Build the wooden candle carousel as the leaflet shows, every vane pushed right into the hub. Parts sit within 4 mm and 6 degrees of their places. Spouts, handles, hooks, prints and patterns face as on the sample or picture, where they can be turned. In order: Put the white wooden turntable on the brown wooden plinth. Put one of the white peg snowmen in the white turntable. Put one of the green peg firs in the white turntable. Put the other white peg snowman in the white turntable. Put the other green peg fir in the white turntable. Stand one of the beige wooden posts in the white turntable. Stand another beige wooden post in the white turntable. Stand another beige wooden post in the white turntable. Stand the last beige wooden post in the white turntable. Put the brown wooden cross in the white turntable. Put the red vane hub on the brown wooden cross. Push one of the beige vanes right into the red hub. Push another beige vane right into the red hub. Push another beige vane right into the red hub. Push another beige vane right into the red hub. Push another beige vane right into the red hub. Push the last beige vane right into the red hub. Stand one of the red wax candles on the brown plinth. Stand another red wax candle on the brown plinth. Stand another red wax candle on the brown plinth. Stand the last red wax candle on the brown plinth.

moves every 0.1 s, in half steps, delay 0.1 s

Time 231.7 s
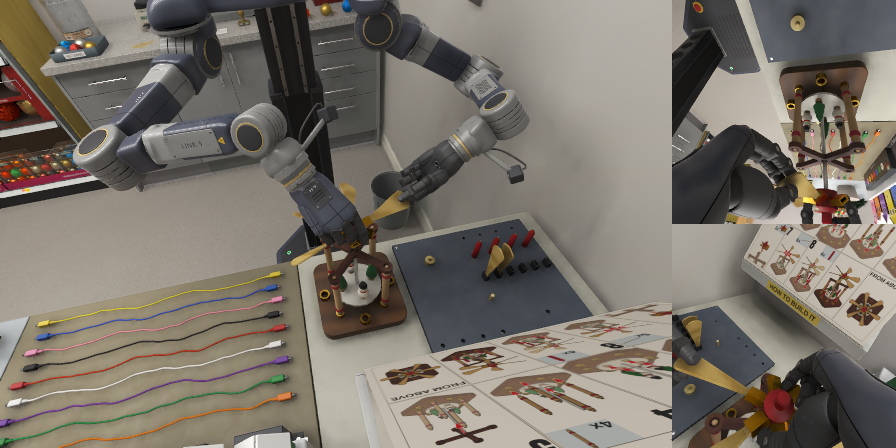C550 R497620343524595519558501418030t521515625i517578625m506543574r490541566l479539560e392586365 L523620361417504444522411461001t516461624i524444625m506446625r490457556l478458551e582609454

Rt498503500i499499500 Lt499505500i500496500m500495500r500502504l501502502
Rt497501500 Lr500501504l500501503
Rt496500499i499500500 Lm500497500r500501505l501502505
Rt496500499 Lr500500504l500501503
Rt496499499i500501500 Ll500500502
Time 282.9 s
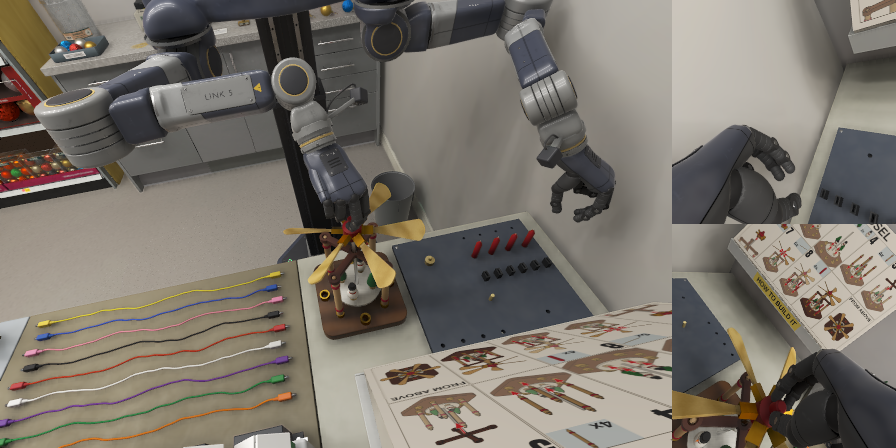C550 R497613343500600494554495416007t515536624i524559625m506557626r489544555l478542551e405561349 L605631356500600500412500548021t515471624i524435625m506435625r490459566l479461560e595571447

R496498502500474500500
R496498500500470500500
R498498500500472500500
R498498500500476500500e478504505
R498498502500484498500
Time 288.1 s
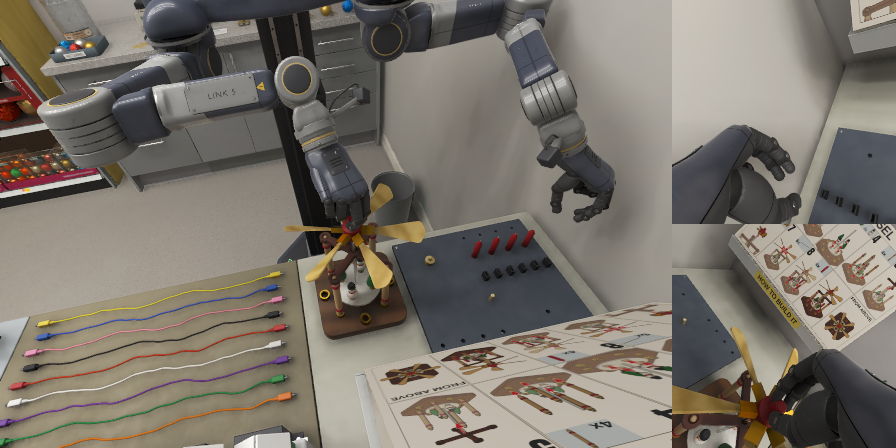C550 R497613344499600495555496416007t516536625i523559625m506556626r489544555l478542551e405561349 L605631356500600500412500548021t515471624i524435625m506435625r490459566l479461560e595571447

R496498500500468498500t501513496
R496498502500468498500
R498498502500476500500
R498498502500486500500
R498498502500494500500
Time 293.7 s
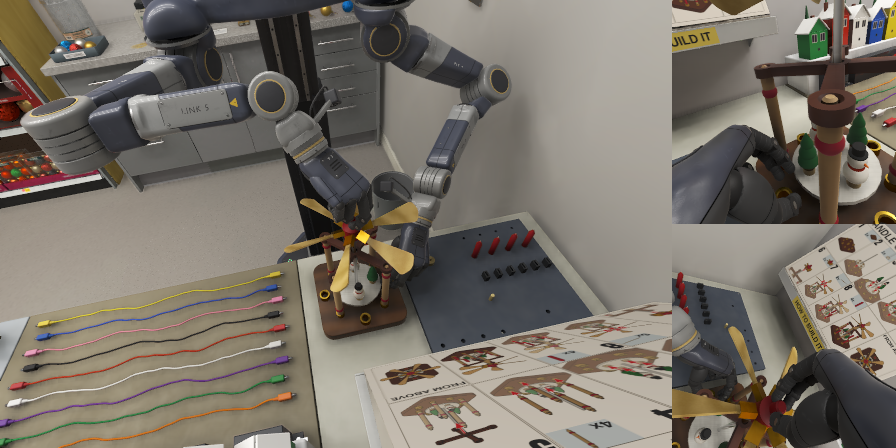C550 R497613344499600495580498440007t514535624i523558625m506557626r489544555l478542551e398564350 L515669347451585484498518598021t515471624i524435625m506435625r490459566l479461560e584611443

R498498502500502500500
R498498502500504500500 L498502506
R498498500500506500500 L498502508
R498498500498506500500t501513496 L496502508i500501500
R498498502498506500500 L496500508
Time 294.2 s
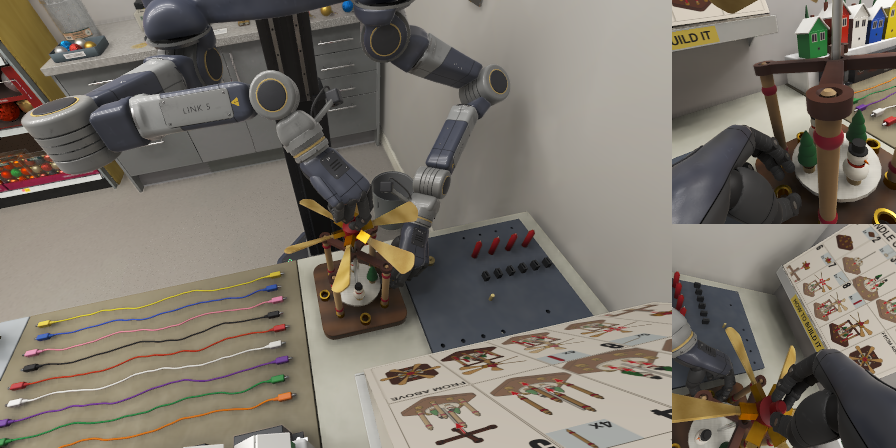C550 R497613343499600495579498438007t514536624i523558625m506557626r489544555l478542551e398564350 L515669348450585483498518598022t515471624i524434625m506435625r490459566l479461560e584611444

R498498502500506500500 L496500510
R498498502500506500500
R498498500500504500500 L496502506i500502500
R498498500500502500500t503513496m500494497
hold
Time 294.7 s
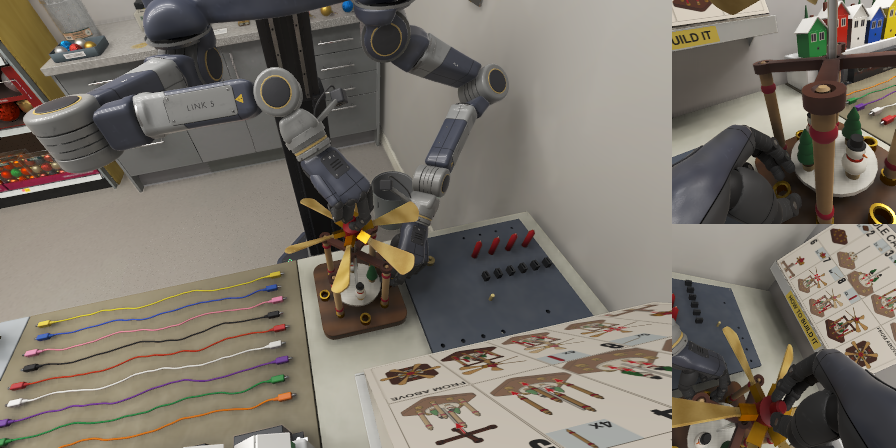C550 R497613343499600495575498434007t514536624i523558625m506557626r489544555l478542551e400563350 L515669349450585483498518598022t515471624i524434626m506435625r490459566l479461560e584612446

R496498502
L496500502
Li500502499
hold
R498498502500502500500 L496502502500500500500
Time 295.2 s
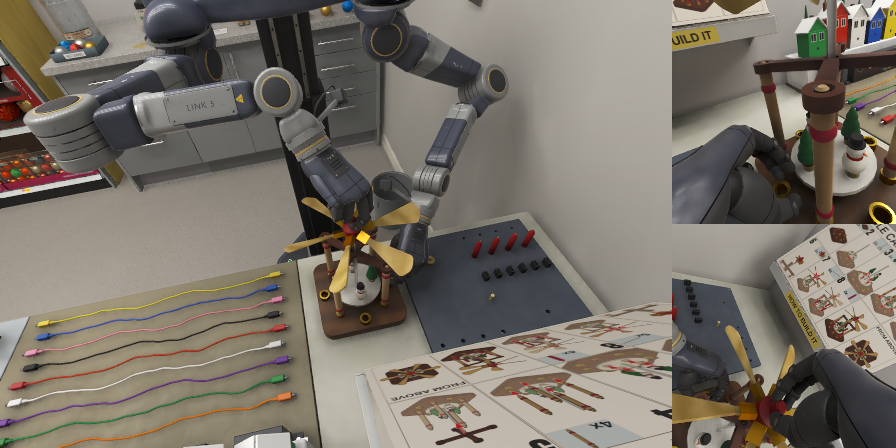C550 R497613343499600495575498434007t514536624i523558625m506557626r489544555l478542551e400563350 L515669349450585483498518598021t515471624i524435625m506435625r490459566l479461560e584612446

R498498502498504500500 L498500502i499501500
R498498502498506500500 L498500500
R498498502498506502500e510486500
R496498502498506502500
R496498504498508502500
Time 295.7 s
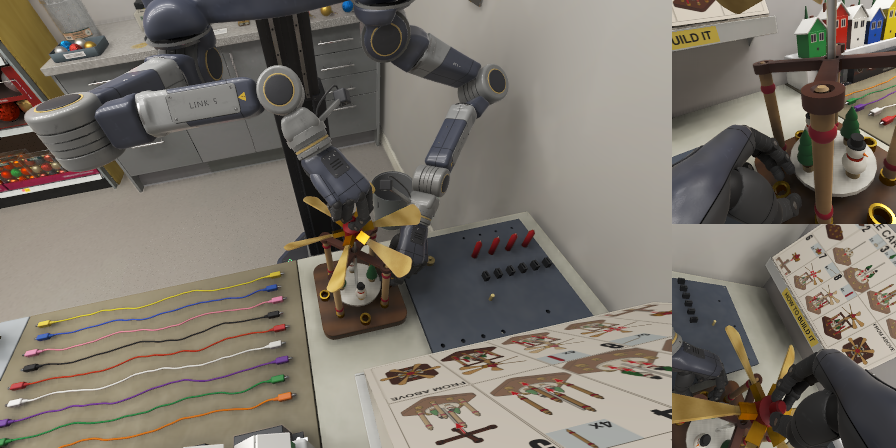C550 R497613343497600493572497431007t514536624i523558625m506557626r489544555l478542551e401561350 L515669349450585483497518598021t515471624i523436625m506435625r490459566l479461560e584612446

L498502500
hold
R498498500 Li501499500
Li501499501
Rt503513496
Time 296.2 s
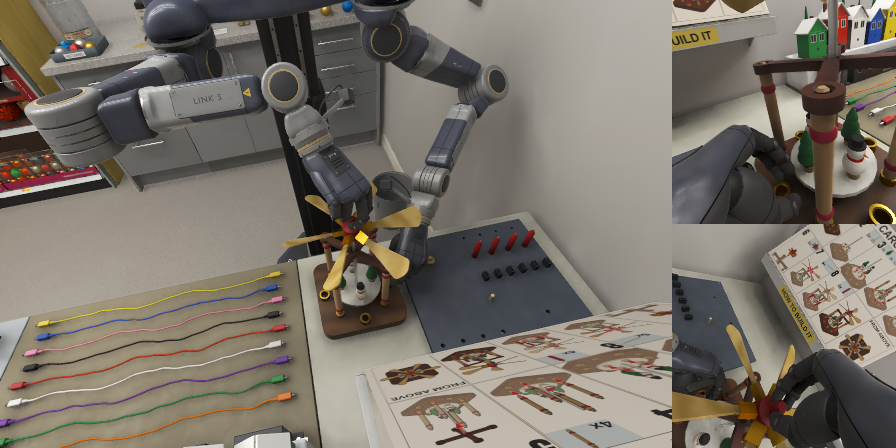C550 R497613343496600493570497429007t514536624i523558625m506557626r489544555l478542551e402561350 L515669349450585483497518598021t515471624i523436625m506435625r490459566l479461560e584612446

Li500499501
hold
Li500498500
hold
L498502500
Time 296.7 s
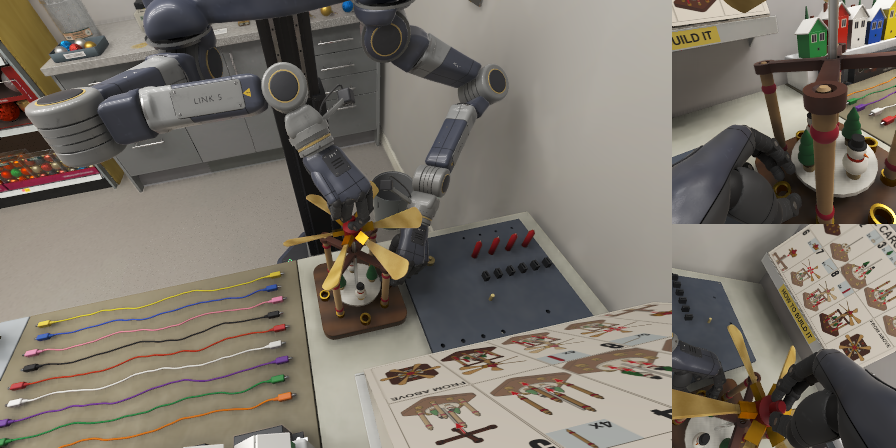C550 R497613343496600493570498429007t515535624i523558625m506557626r489544555l478542551e402561350 L515669349450585483497518598021t515471624i524435626m506435625r490459566l479461560e584612446

R496498502
R496498502498498502500 L498500498
hold
hold
hold
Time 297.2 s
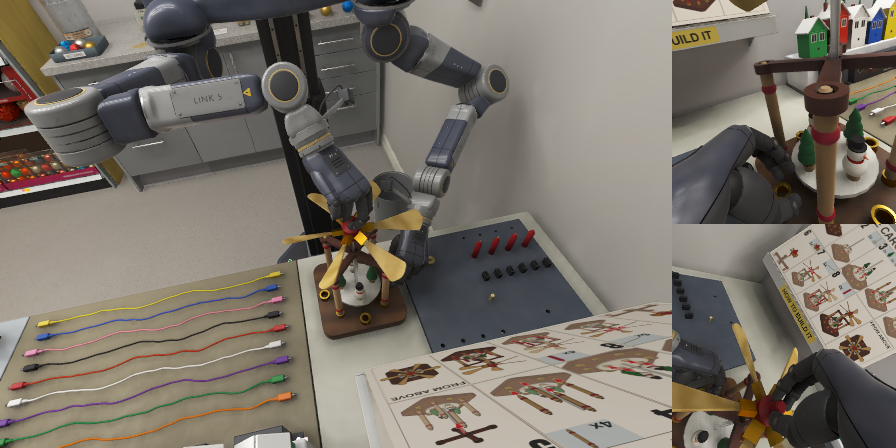C550 R497613343496600492571498430007t516535624i523558625m506557626r489544555l478542551e402560350 L515669349450585483497518598022t515471624i524434625m506435625r490459566l479461560e584612445

hold
R496498502500492502500
R496498500500486502500
R498498500498484500500 Li499500500
R498498502498484500500
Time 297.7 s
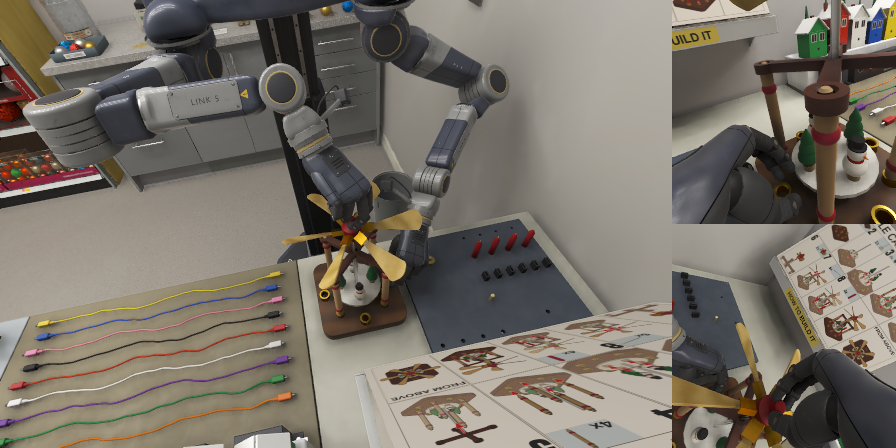C550 R497613343495600491577498436007t516535625i524559625m506556625r489544555l478542551e401561350 L515669349450585483498518598022t515471624i524434625m506435625r490459566l479461560e584611445

R498498502500484502500
R498498500500486502500 L498502500i500501500
Rm500496498
hold
hold
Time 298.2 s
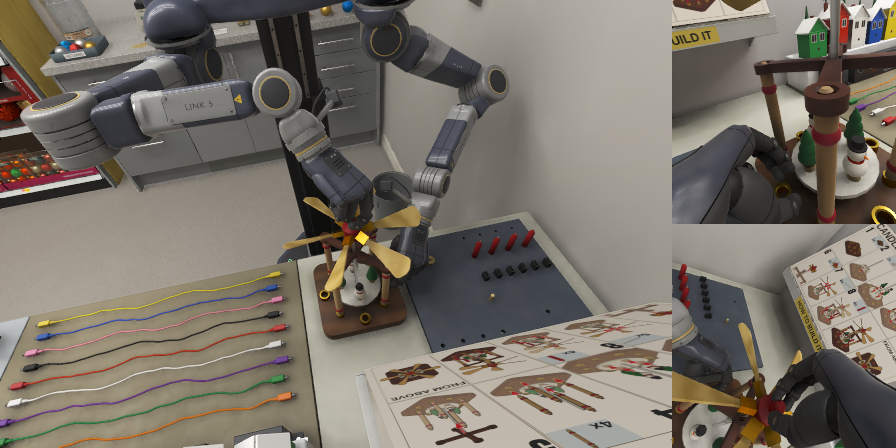C550 R497612343495599491582499443010t517534625i524560625m506557626r489544555l478542551e399562350 L515669348450585483497518598021t515471624i524435625m506435625r490459566l479461560e584612445

Rt500507498i499496499m500498499
Rt500499500i500499500m499500500
Rt500498500i500501500m500502500
Rt500497500i500503500m500503500
Rt500497500i500504500m501504500
Rt500494500i500507500m500508500r500499502l500499501
Rt499495500i500507500r501497504l501497503
Rr500498506l501498506 Li501500500
Rt499499500i500500501r500499504l501499504
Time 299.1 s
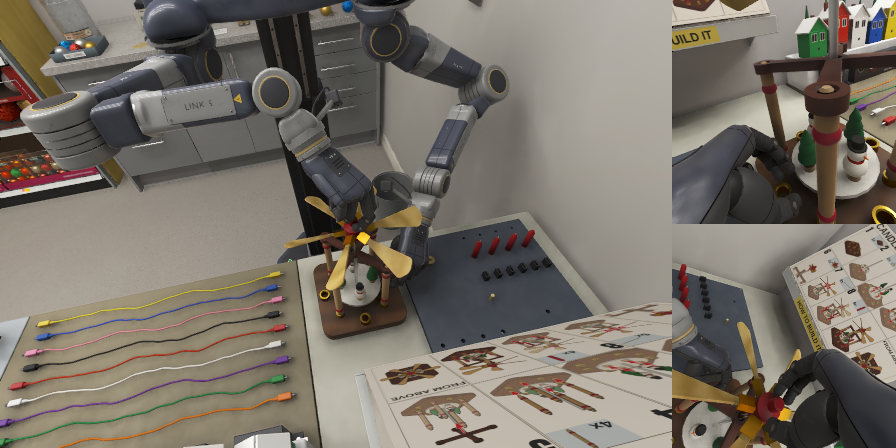C550 R497612343495599491582499443024t516528625i524568625m506565626r490541558l478540553e399562350 L515670348450585483497518598021t515471624i523435625m506435625r490459566l479461560e584612445

Ri500497501l501500502
Ri500497500r500500502l500500502
hold
R498498504r500500502l500500502
Rr500500502l501500502 Li499500500
R498498502r500500502 L498494502
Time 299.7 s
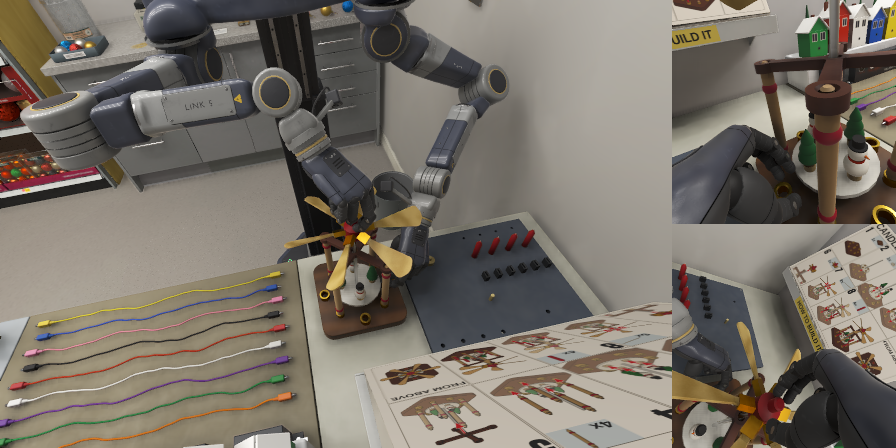C550 R497612343495599491582499443024t515527625i524566625m506566626r490541563l478540558e399562350 L515670348450585483497518598021t515471624i524435625m506435625r490459566l479461560e584612445

L500488502
Rr500499501l500500501 L518484503
Rr500499501 L540484509
R498498502 L560482514502496500500
L575478516504488498500
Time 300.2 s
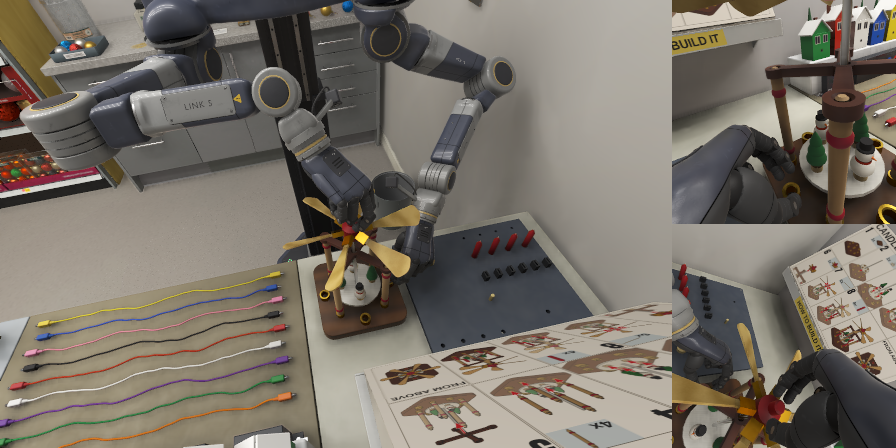C550 R497612343495599491582499443024t515527625i524566625m506566626r490540566l478539560e399562350 L521667350451585483497517598021t515471624i523435625m506435625r490459566l479461560e589601445

R498492502 L579474515508480494500
R496482504 L578468511512474490500
R500470504500502500500e504480502 L576462508514470488500e499486538
R506460504500508500500e514470502 L578462505514468488500e499486530
R524462509500514500500t500501500i500499500m500499500e540470497 L578462505514468490500e501484520
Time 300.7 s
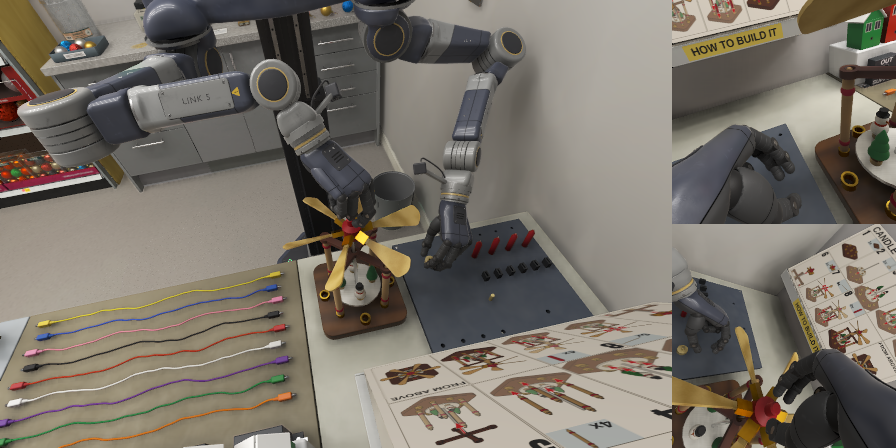C550 R497609343495599491582499443024t515527625i524566625m506566626r490540566l478539560e400560350 L541660352460590482479510597021t515471624i523435625m506435625r490459566l479461560e591595454

R555476518500520498500e574476494 L578462505514468490500e504478512
R579492527498520496500e600484493 L578462505514468488500e508472504
R593506531496518492500e608496497 L578462505514468488500e510470498
R597518533494516490500e608506505 L578460505514468488500e510466492
R595526533492514488500e606514511 L578460505514468488500e512462486
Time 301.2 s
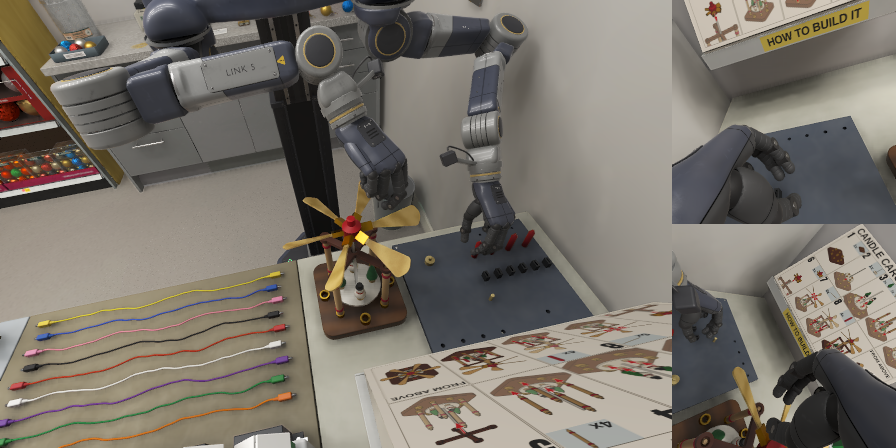C550 R514604348496599491572496430022t516528625i524565625m506565626r490540566l478539560e420554349 L564650353475595484451502587021t515471624i523435625m506435625r490459566l479461560e592588458

R591532531492512488500e599522517 L576460504514468488500e509460480
R587542529494508488500e591530519 L576460504514468488500e511458476
R583552527496502488500e581536523 L576460506514468488500e507460474
R579562525496500488500e573540526 L576460504514470488500e507460474
R575568524496500490500 L574462504514470488500e505466468
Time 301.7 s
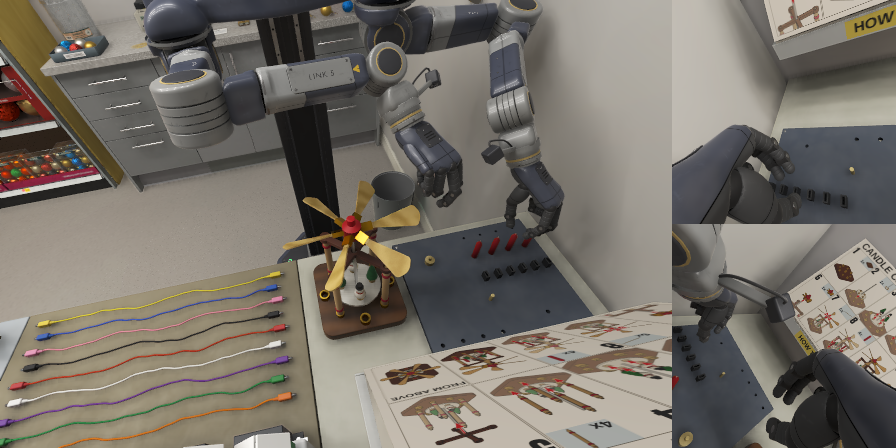C550 R542616356506599485564484425022t516528625i524565625m506565626r490540566l478539560e450563355 L589638355491599492425499566021t515471624i523435625m506435625r490459566l479461560e595575452

R573570524496500492500 L570464504512472488500e503468470
R571574522496502494500 L556472504510476490500e503474476
R569576522498506494500 L536480503506484494500e501482482
R563578520498506494500 L516488501504492496500e502494490
R557584520498506494500 L504494502502496498500e502500496
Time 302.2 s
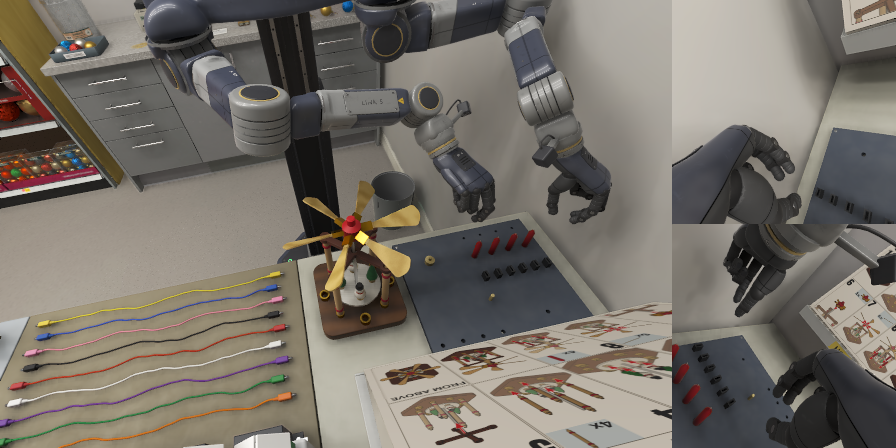C550 R561634362511598482561479424022t516528625i524565625m506565626r490540566l478539560e465573365 L604631355499600499413500549021t515471624i523435625m506435625r490459566l479461560e595569447

R547588517498506494500 L498498502e500498494
R530590511498506492500 Le500498496
R516576503498506494500
R504550500
R498530502
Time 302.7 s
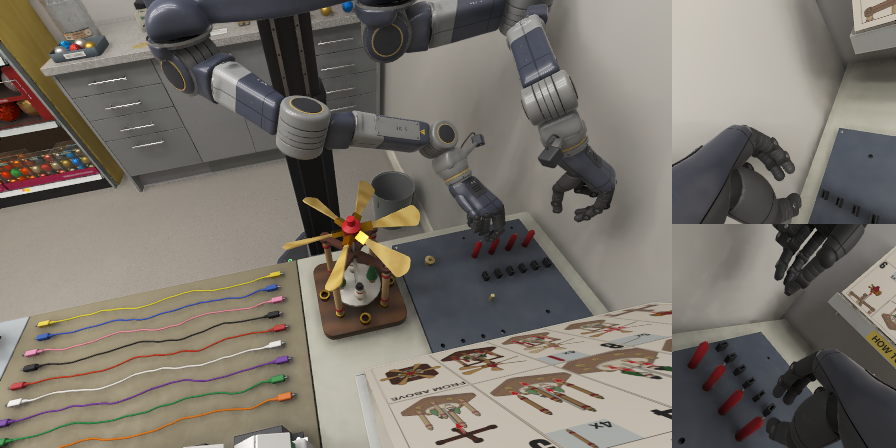C550 R573658365514597479555475420022t516528625i524565625m506565626r490540566l478539560e477589381 L605631356500600500412500548021t515471624i523435625m506435625r490459566l479461560e595568446

hold
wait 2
R496498500
hold
R496504502e502500510
R496512504498502498500e505504516
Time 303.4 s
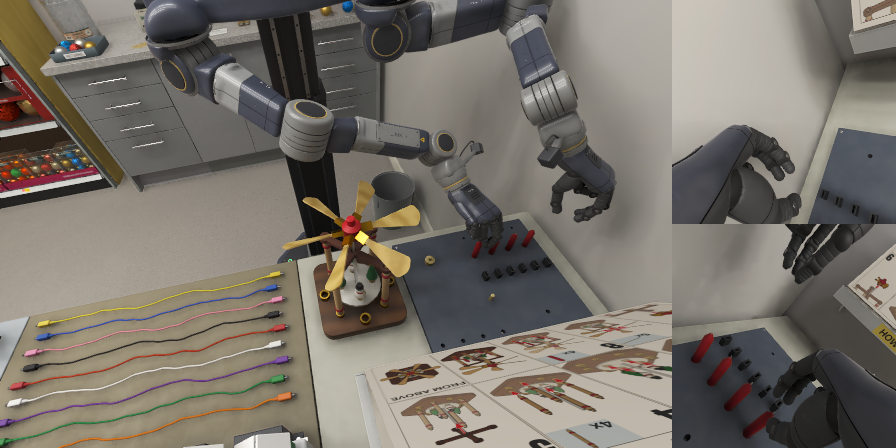C550 R572661365514597479555474421022t516528625i524565625m506565626r490540566l478539560e477590382 L605631356500600500412500548021t515471624i523435625m506435625r490459566l479461560e595568446

R496524504
R496530502
R496524500
R496516502
R496506502
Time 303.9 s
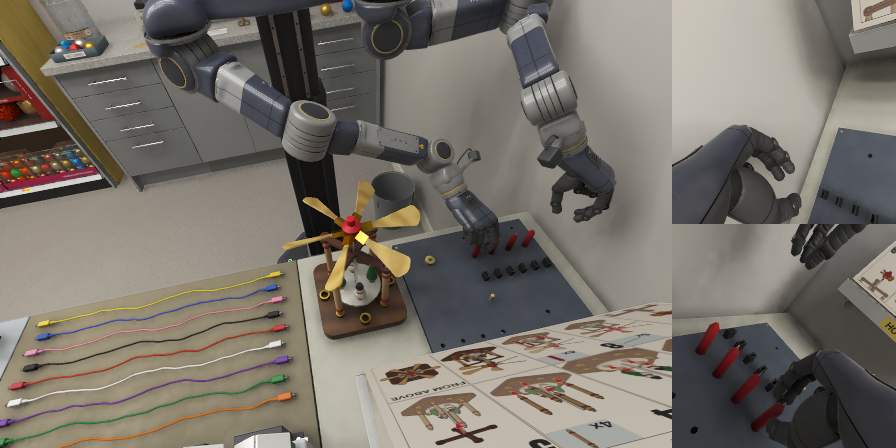C550 R572667365515596478554474420022t516528625i524565625m506565626r490540566l478539560e478593385 L605631356500600500412500548021t515471624i523435625m506435625r490459566l479461560e595568446

hold
hold
Rt499505500i500496500m500495500 L498498502
Rt499506500i500495500m500494500
Rt500506500i500495500m500494500
Rt500506500i500495500m500494500
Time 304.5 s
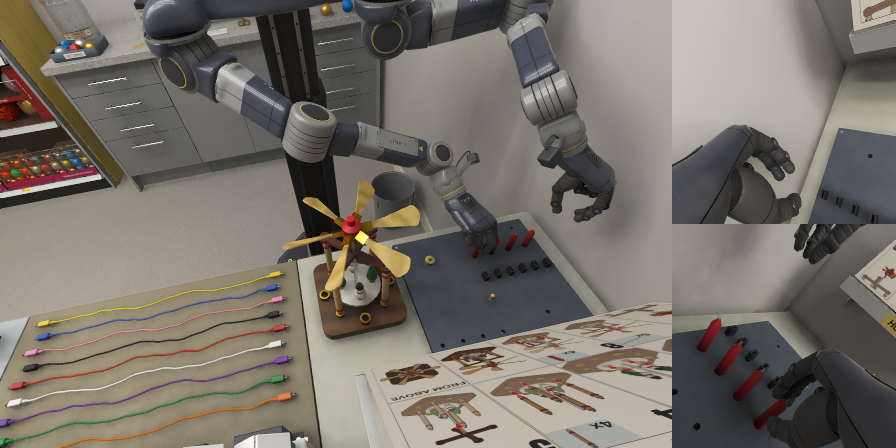C550 R572668365515596478554473420013t515533625i524561625m506560626r490540566l478539560e478594385 L605631356500600500412500548021t515471624i523435625m506435625r490459566l479461560e595568446

Rt500506500i500495500m500494500
Rt500501500i500499500m500494500
Rt501505498i499498499m500498498
Rt501510496i499496498m500497497r500500499l501500499
Rt501513496i499495498m500497497r500500497l501500497
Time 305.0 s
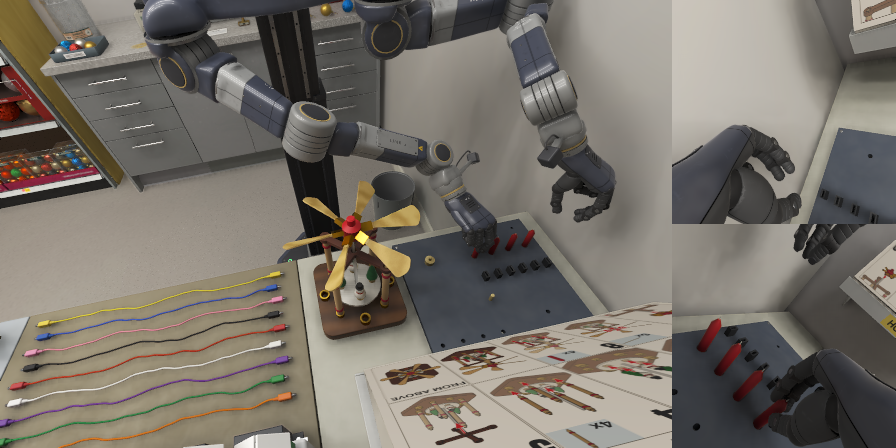C550 R572668365515596478554473420008t515534625i524559626m506555626r490540566l478539560e478594385 L605631356500600500412500548021t515471624i523435625m506435625r490459566l479461560e595568446

Rt501511496
Rt501510497i499494498r500500497
Rr500500497l501500498
Rm499496498l501501498
Rt501510497r500500497l500500498
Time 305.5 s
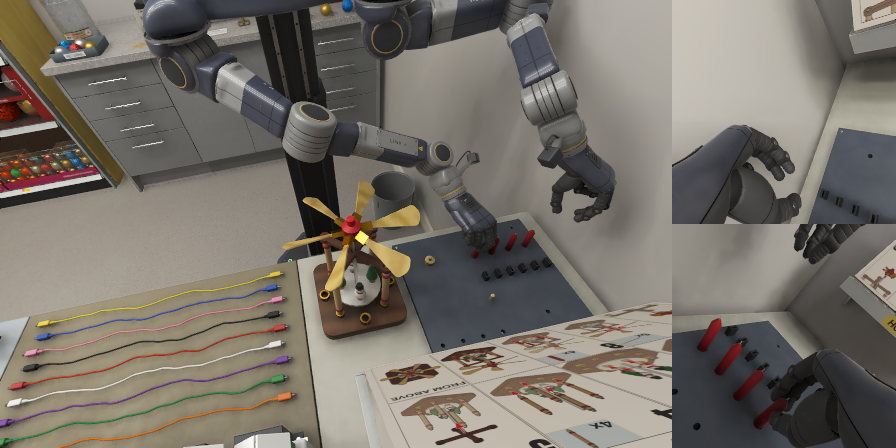C550 R572668365515596478554474420006t515536624i524559625m507556625r490540562l479539556e478594385 L605631356500600500412500548021t515471624i523435625m506435625r490459566l479461560e595568446

R498486500r500501497l500500498
R498474500t501511497i498493498l500500498
R496464502500494500500r500501498l500501498
R494458504502488500500m500496499r500501498l500501498
R484450505502478502500e472464447
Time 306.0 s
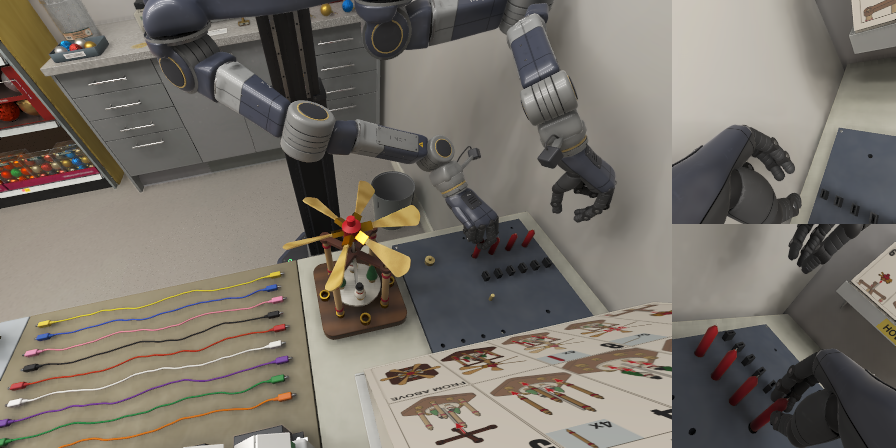C550 R572664365515596478556474421005t514537624i524559626m506556625r490541558l479540553e477591382 L605631356500600500412500548021t515471624i523435625m506435625r490459566l479461560e595568446

R472440509500468502500t503511496r500501499l500501499e458454431
R453432518500464500500t503512496i499492497m500496498r499501499l500501499e439452422
R437426522502462500500t503513495e427446422
R431418524502464502500t502513496i498492497r500501499e424442432
R431414522500468502500m500496498e424440444
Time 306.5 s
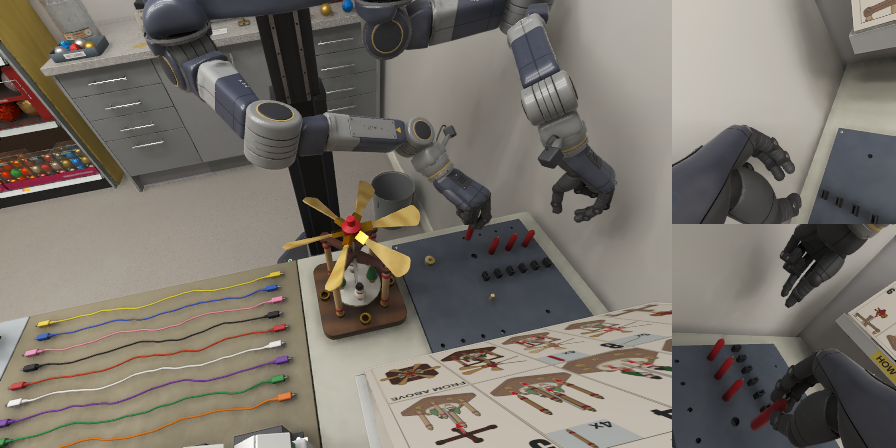C550 R563647369520597484576474440005t514537624i525558625m506555625r490542556l478542551e463579364 L605631356500600500412500548021t515471624i523435625m506435625r490459566l479461560e595568446

R433410518500470500500
R436408512502470502500e423428464
R438406504502470502500e421420475
R438404496500468500500e413418483
R438406490500466500500e408416493
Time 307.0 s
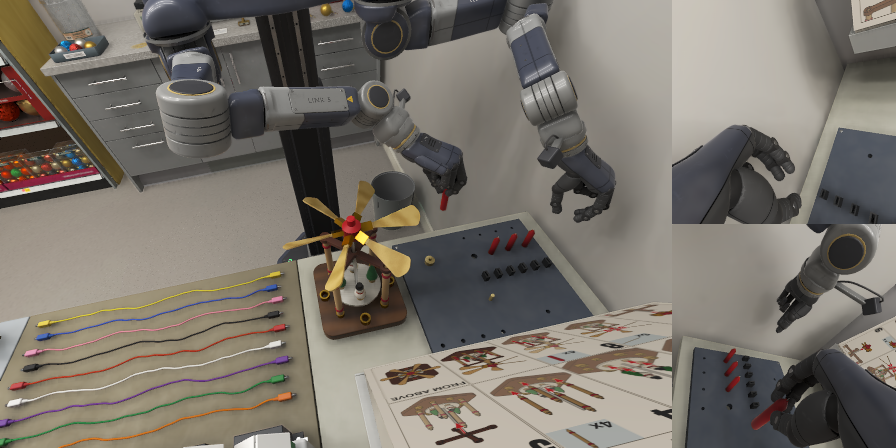C550 R544621372523597491591475466005t514537624i524558625m506555625r490543556l478542551e436556351 L605631356500600500412500548021t515471624i523435625m506435625r490459566l479461560e595568446

R437408484502464500500e406424503
R439416478502464500500e406450505
R441424474502464500500e412492499
R439434470502462500500e418542489
R437444466500460500500
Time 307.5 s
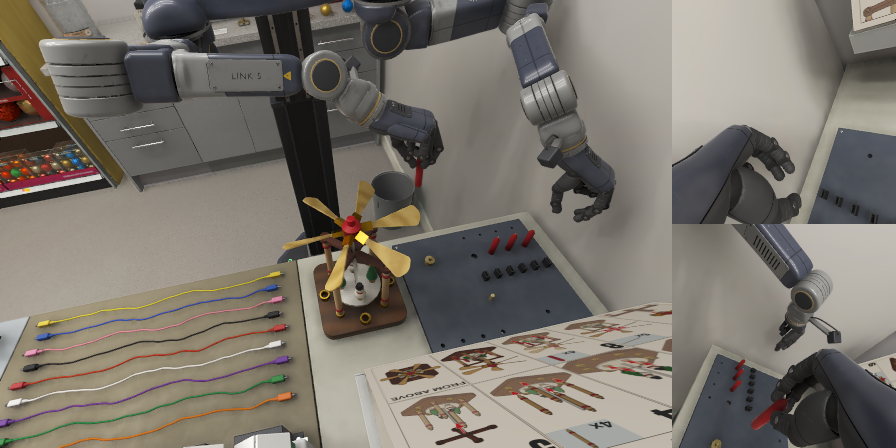C550 R527599367524597499597476498005t514537624i524558625m506555625r490543556l478542551e411548351 L605631356500600500412500548021t515471624i523435625m506435625r490459566l479461560e595568446

R433458460500460500500
R431470458502460500500
R429482456502460498500e468564499
R425492456502460498500e470554503
R417504457502462500500e476548503
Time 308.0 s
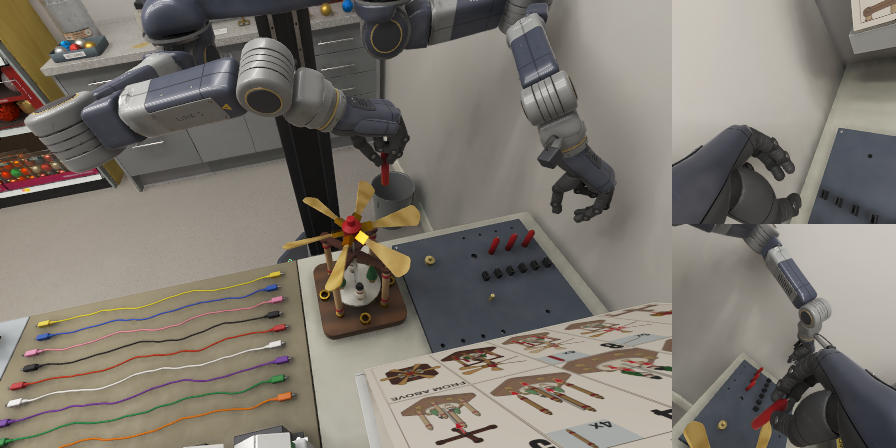C550 R511591357523597506592476530005t514537624i524558625m506555625r490543556l478542551e400564350 L605631356500600500412500548021t515471624i523435625m506435625r490459566l479461560e595568446

R411514457502462502500e480540505
R405524463502464500500e472534509
R399534471500468500500
R397542485500476500500
R400550499502482500500e447542528
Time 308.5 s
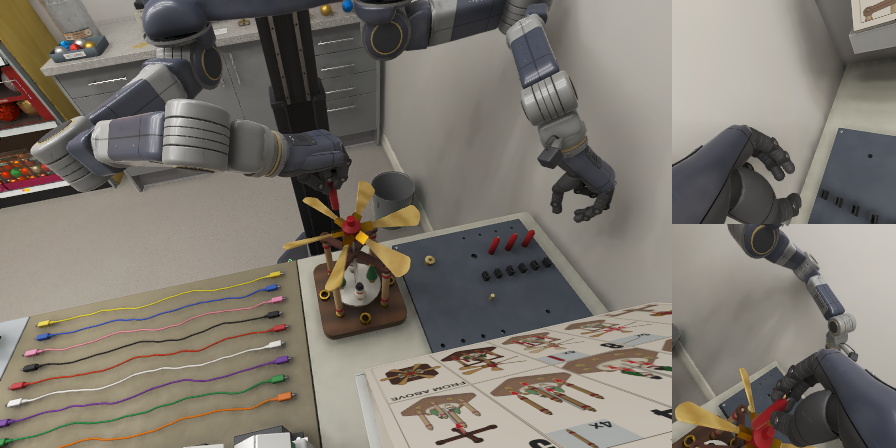C550 R484597347520597514576476560005t514537624i524558625m506555625r490543556l478542551e388577354 L605631356500600500412500548021t515471624i523435625m506435625r490459566l479461560e595568446

R402556511e435538538
R409562517502500500500e430542548
R417570519502514500500e428550560
R424576514500524500500e428554572
R442574508500530500500e442550572
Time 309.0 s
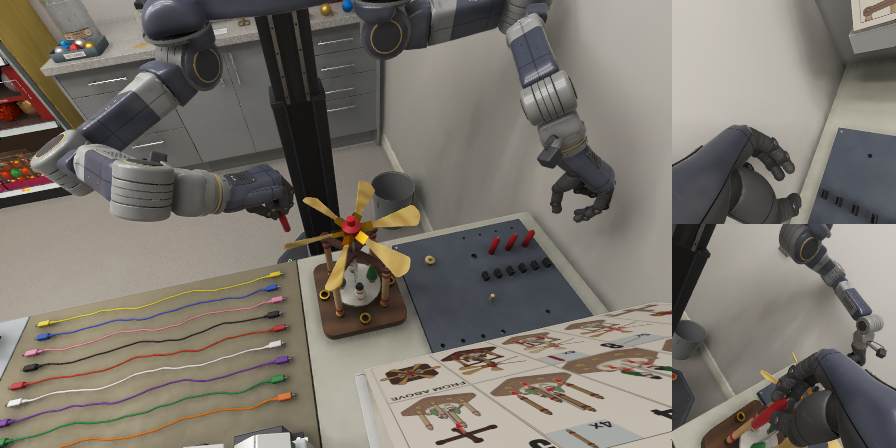C550 R462612349520597516575474560005t514537624i524558625m506555625r490543556l478542551e372587365 L605631356500600500412500548021t515471624i523435625m506435625r490459566l479461560e595568446

R462570499500536500500t503513496i498491497m500497499e458544565
R480562491500538502500e470538555
R490556486500538500500e480534547
R497550484500538500500
R501544484500538500500
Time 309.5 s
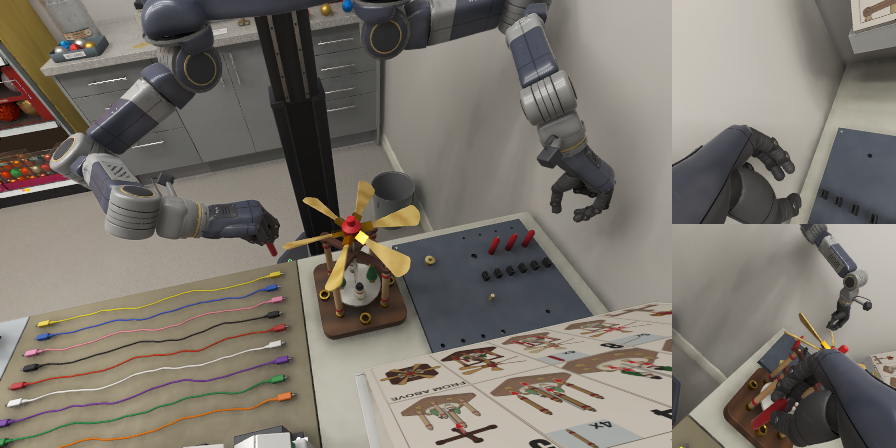C550 R452632347525597508592474529005t514537624i524558625m506555625r490543556l478542551e360600385 L605631356500600500412500548021t515471624i523435625m506435625r490459566l479461560e595568446

R505540484500538500500
R509538484500538500500
R512536486500538500500e495514524
R516532487498538500500
R518530489498538500500
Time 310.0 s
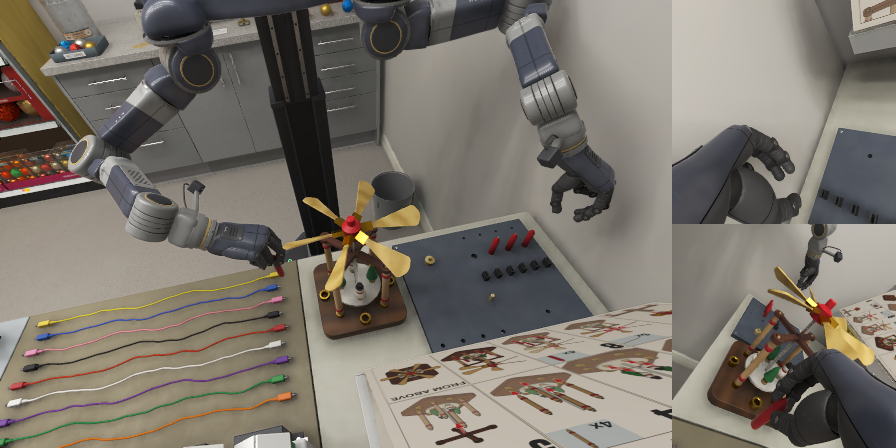C550 R455643342526597499596474495005t514537624i524558625m506555625r490543556l478542551e359606392 L605631356500600500412500548021t515471624i523435625m506435625r490459566l479461560e595568446

R520528491500538500500
R520524493500538502500
R522522495500538500500
R524520495500538500500
R524518497500538500500
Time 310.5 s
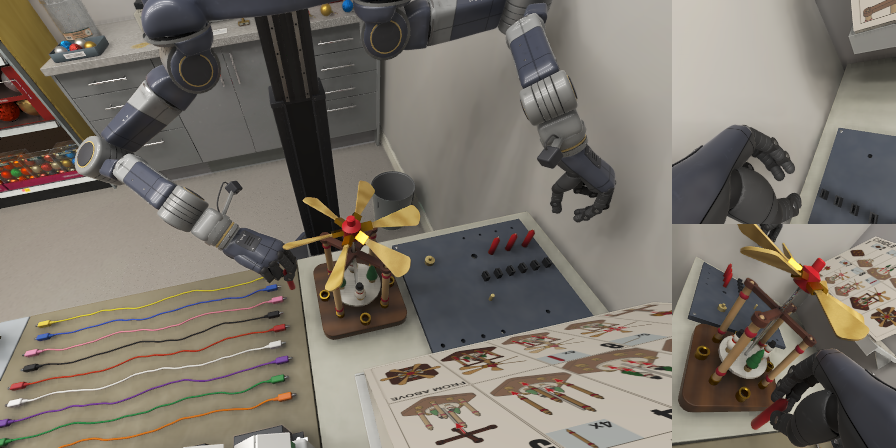C550 R461650339523597490589475461005t514537624i524558625m506555625r490543556l478542551e360611395 L605631356500600500412500548021t515471624i523435625m506435625r490459566l479461560e595568446

R526516499498538500500
R526514499498538502500
R526512501500538502500
R526510503500536502500
R526510505500530502500
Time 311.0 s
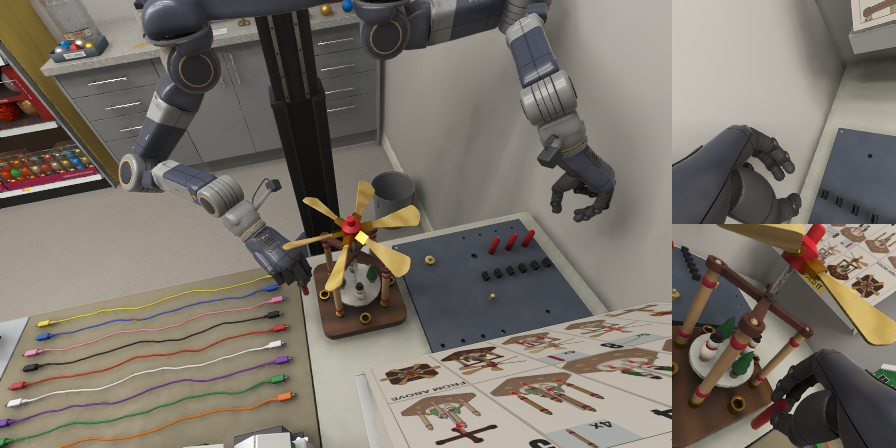C550 R468655339518597483570475433005t514537624i524558625m506555625r490543556l478542551e376630404 L605631356500600500412500548021t515471624i523435625m506435625r490459566l479461560e595568446

R528508507500522500500
R530508507498512500500
R528508505
R516506503
R504502502500500500500
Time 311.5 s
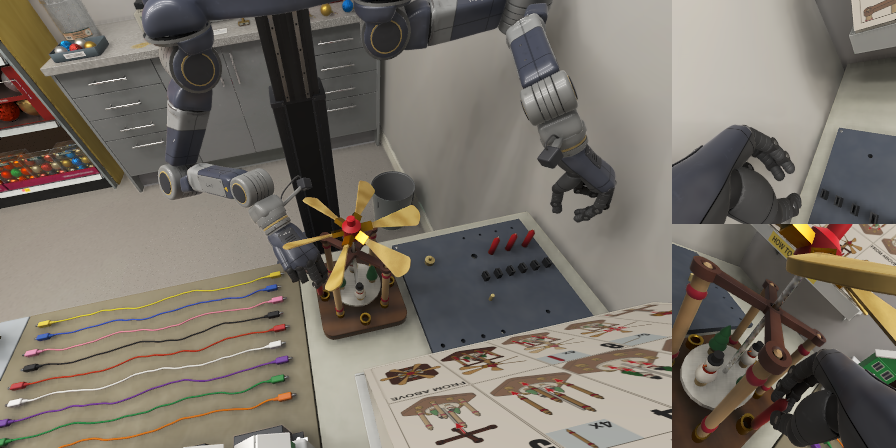C550 R476657340515597481560476424005t514537624i524558625m506555625r490543556l478542551e388637407 L605631356500600500412500548021t515471624i523435625m506435625r490459566l479461560e595568446

R498498502
hold
hold
R500502500502500500500
R502504500504500500500
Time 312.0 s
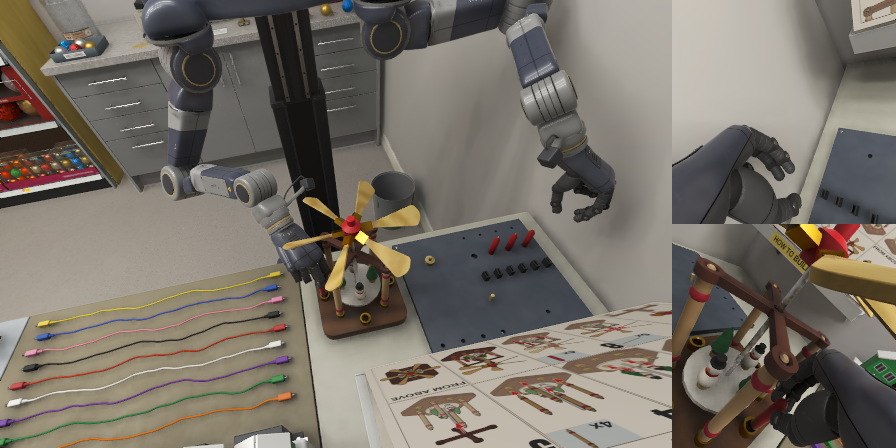C550 R477657340515597481560476424005t514537624i524558625m506555625r490543556l478542551e388637407 L605631356500600500412500548021t515471624i523435625m506435625r490459566l479461560e595568446

R500506500504500500500
R498506502
R496508502
R498508502
R498506502
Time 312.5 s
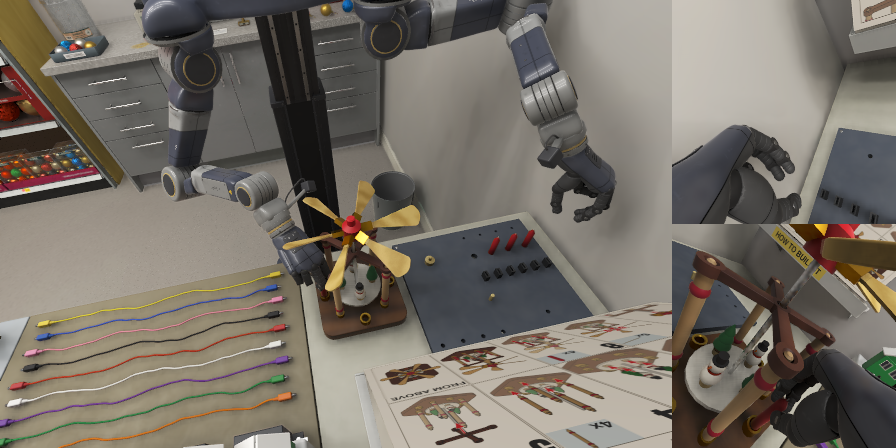C550 R477659340515597483560478423005t514537624i524558625m506555625r490543556l478542551e388637407 L605631356500600500412500548021t515471624i523435625m506435625r490459566l479461560e595568446

hold
hold
hold
R498504500t504515495i498489496
R498508500t505522491i497485494m500493497
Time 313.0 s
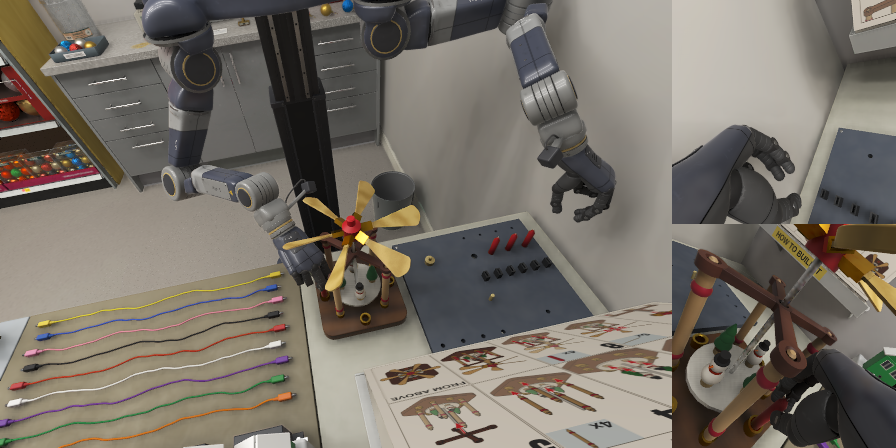C550 R477660340515597483560477423005t514537624i524558625m506555625r490543556l478542551e388637407 L605631356500600500412500548021t515471624i523435625m506435625r490459566l479461560e595568446

R498512500502500500500t505523490m500492496
R498514500t505524490i497484493
R496516500502500500500t505523490m500492496
R496518500
R498518500
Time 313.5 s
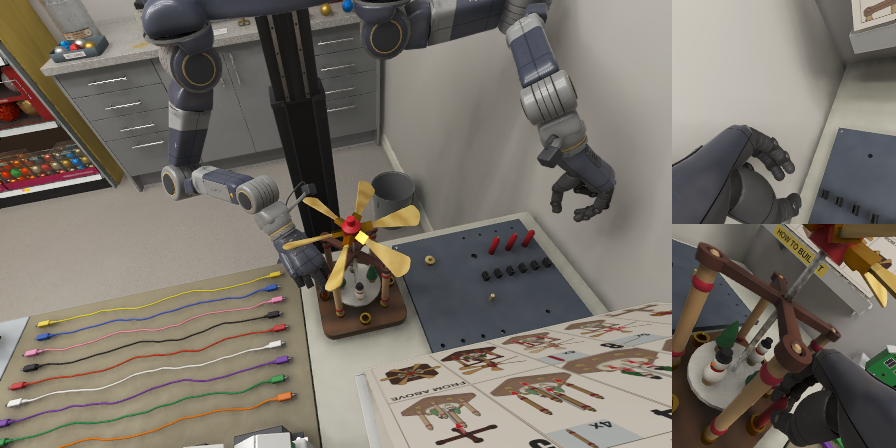C550 R477661340516597484560478423003t515538624i524558625m506555625r490543556l478542551e388637407 L605631356500600500412500548021t515471624i523435625m506435625r490459566l479461560e595568446

R498516500
R498512502502500502500
hold
hold
R498502502t503517494i497488496m499494498
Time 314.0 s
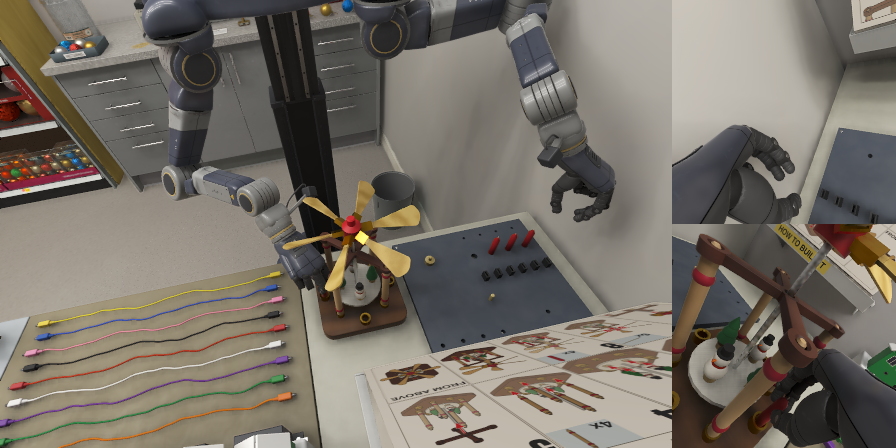C550 R477663340515598484560478423003t515538624i524558625m507555625r490543556l478542551e388637407 L605631356500600500412500548021t515471624i523435625m506435625r490459566l479461560e595568446

R496498502t501506498i499496499m500498499
R498498502t500499500i500501500m500501500
R498498502t500498500i500502500m500502500
Rt500497500i500503500m500503500
R498496502t500501500i500499500m501500500 Lt500499500m500501500
